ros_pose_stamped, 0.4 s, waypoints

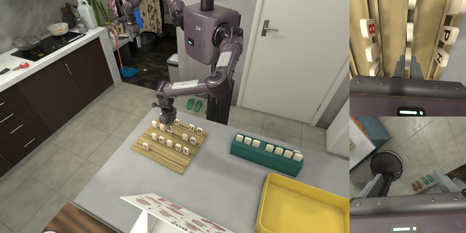R 355 -371 389, 0 0 -100, 0 -100 0, 110. L 448 157 70, 0 0 -100, -91 -41 0, 11. Base. Camera 826 894 943, -36 -63 -69, -83 55 -6
right_pose: {position: {x: 0.3547, y: -0.3713, z: 0.3890}, orientation: {x: -1.000, y: 0.000, z: 0.001, w: 0.001}}
right_gripper: {position: 0.1100}
left_pose: {position: {x: 0.4478, y: 0.1574, z: 0.0703}, orientation: {x: -0.840, y: 0.542, z: -0.002, w: 0.001}}
left_gripper: {position: 0.0108}
base: {forward: 0.0000, left: 0.0000, turn_left: 0.000}

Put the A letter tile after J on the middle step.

right_pose: {position: {x: 0.3540, y: -0.3718, z: 0.3890}, orientation: {x: -1.000, y: 0.000, z: 0.001, w: 0.000}}
left_pose: {position: {x: 0.4190, y: 0.1958, z: 0.1132}, orientation: {x: -0.857, y: 0.515, z: -0.002, w: 0.002}}
left_gripper: {position: 0.0000}
base: {forward: 0.0000, left: -0.0001, turn_left: 0.000}
